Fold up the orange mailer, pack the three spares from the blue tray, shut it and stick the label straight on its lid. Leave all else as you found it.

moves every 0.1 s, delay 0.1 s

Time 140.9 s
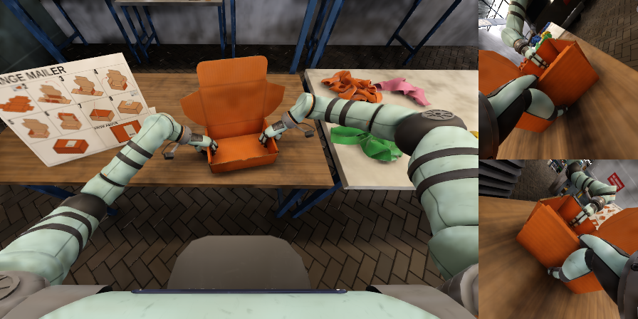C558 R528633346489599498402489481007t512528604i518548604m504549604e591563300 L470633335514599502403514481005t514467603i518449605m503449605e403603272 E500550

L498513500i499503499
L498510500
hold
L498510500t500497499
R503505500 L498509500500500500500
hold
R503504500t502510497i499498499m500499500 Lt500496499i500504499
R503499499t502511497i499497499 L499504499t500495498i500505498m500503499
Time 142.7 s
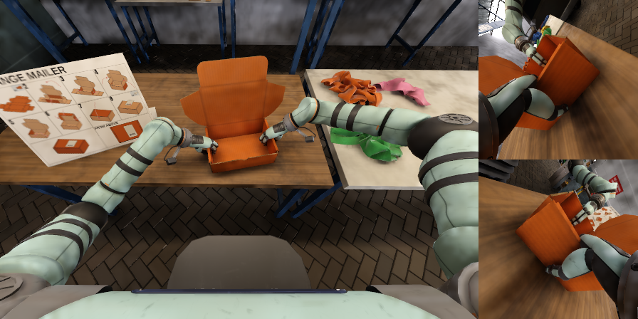C558 R529633348489598515402492482005t516529605i517547604m504548605e596562297 L470632336508598517403512480005t515466603i518449605m504448605e404606269 E500550

R500508501503499492500 L500513501501500512500
R501507500496499498500 L498509500498501503500
R502506499490499505500 L497508499493501493500
R502505498488499508500 L497507498492500489500
R502504498489499508500 L497506497493501489500
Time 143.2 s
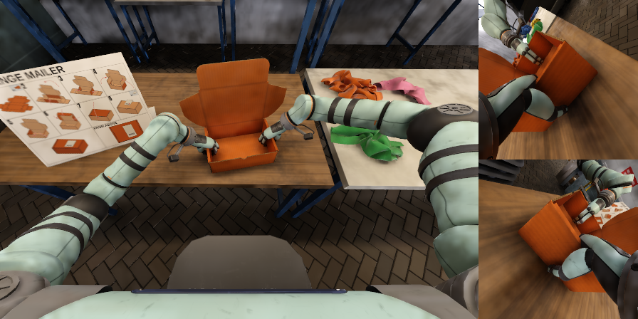C558 R529633347495599510402497480005t514531604i517549605m504549605e593559298 L470633335501599511402503481005t513468603i518450604m504450605e404603272 E500550

R502504498491499506500 L496505498494501491500
R502504499494500504500m500499499 L495505499496500493500
hold
Lt504491498
hold
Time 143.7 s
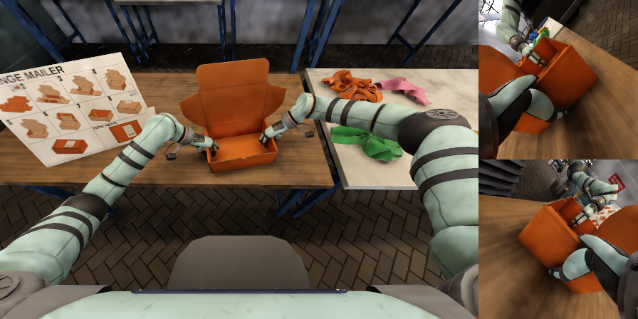C558 R528633345490599499402490481006t510529604i517547604m504548604e591562299 L471633334510600503402510480006t510470603i518452604m504451604e403603272 E500550

hold
R503492497t505520492i500491496m500496498 L495493497499501495500t505482493i499508496m500504498
R504481492498501504500t507531485i499484492m500492496 L495482494499502495500t507471485i499515492m500508496e494499497
R504479477498504504500t507534481i499480489m500490495 L497480484500504494500t507468482i499520490m500511495
R504485459498506504500i497479489m500489495 L497485472500506495500t506468481m500511495
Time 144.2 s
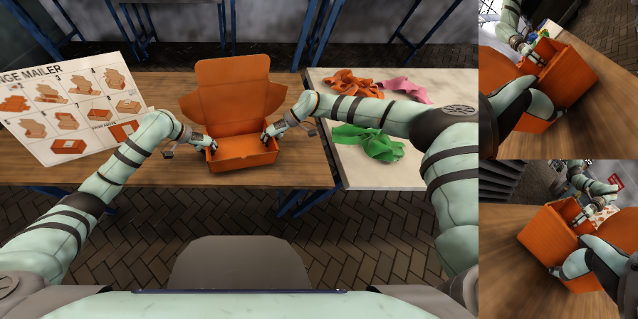C558 R529628341489599499402489482004t512531604i521547604m504548604e595559296 L471629331510600501402510482004t511468603i518452604m504452604e403602270 E500550

R504491450499507504500t506535480e532487478 L496490466500508496500t506467481
R504496448499508503500e528488478 L496496466500509496500
R503499453499508503500i499479488m501489494e525491479 L496499470500508496500m501511494
R502500459499506503500 L496499474500507496500
R502499471498504503500 L497499481499506496500
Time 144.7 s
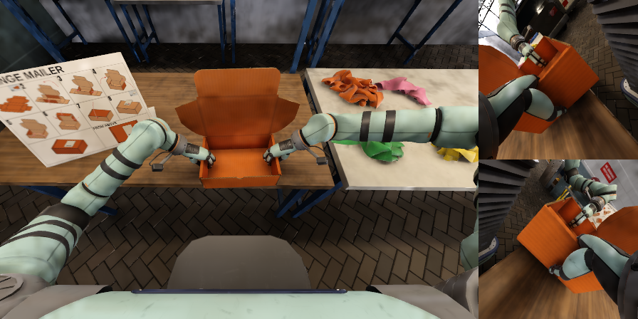C558 R529626317489599501401489497003t511532604i517547605m503548605e609549287 L470626315510599500401510496003t510468603i517452604m504452604e396601265 E500550

R502498483499502504500 L497499489
R502499492 L497499495
L497498498500501496500
hold
hold
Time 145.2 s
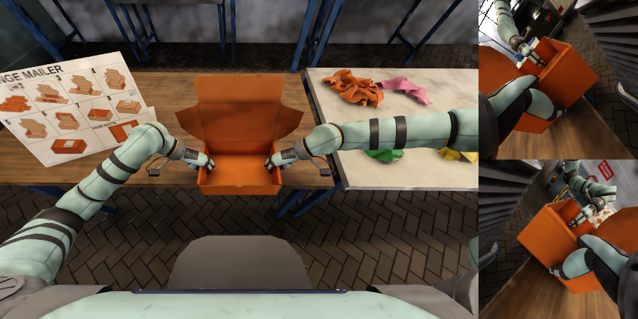C558 R529625311489599500401489500003t511532604i517547604m503548605e612546284 L470626311510599499401510500003t510468603i517452604m504452604e394601262 E500550

L497499499
B499504500
Rt506534480 B498511500
B496518501
B495525501
B493532501
